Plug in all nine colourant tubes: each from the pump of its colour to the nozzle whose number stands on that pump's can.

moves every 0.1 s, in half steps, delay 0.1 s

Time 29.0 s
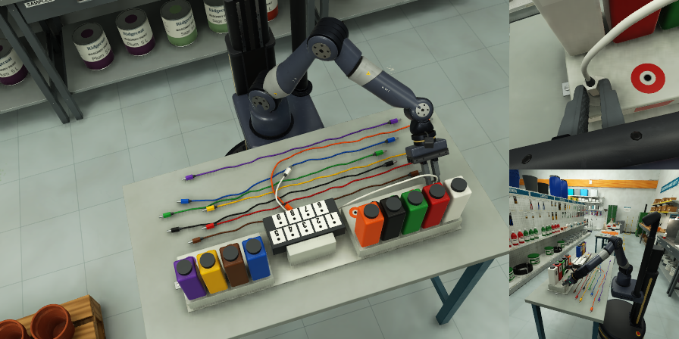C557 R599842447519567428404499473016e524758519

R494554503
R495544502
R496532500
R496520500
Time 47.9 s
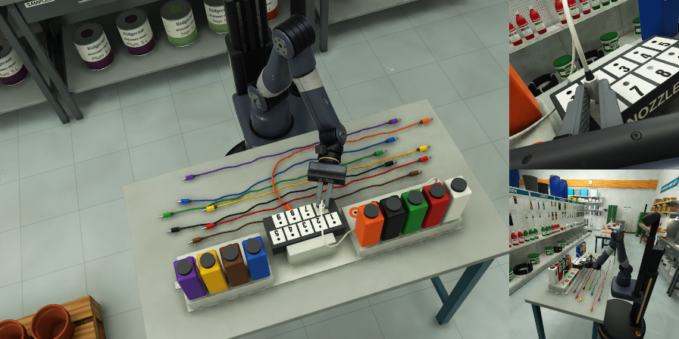C557 R514833427479517404402501521013e500749514

hold
hold
R498500499500500500500
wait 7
R498500499500500500510
R498500499500500500508
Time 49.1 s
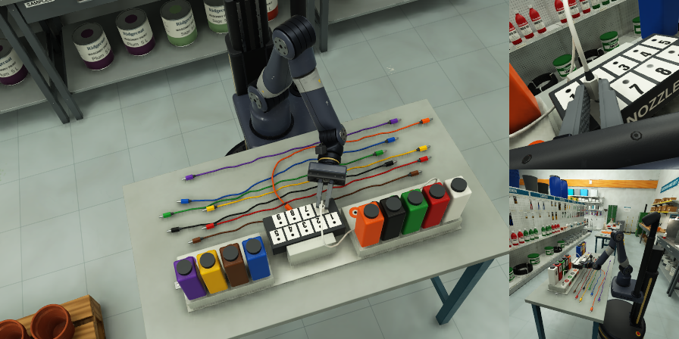C557 R514833427479518404402501521013e500749514

hold
R499498502
R499498502503500499500
R498500499513498498500
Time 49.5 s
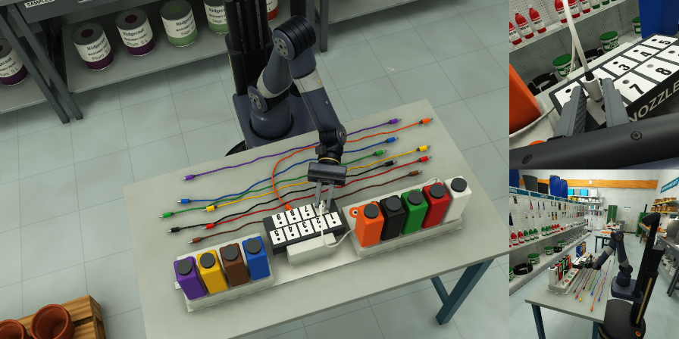C557 R514833427479518404402501521021e500749514

R496500498520498497500
R495494497530496496500
R497488496537494495500
R497484496538494493500
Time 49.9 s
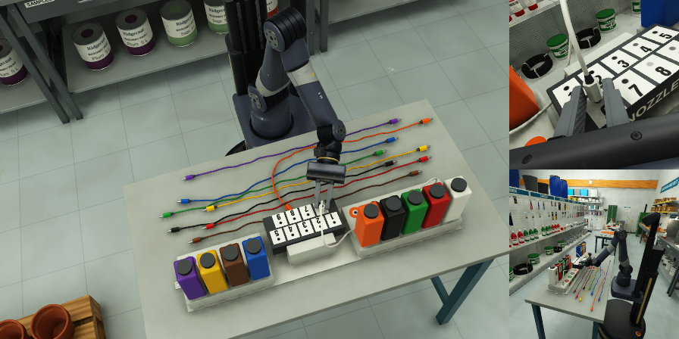C557 R514832426482535408402499519021e494746519

R499484497538494493500
R498482499541492492500
R498484499538492493500
R498488499528494495500
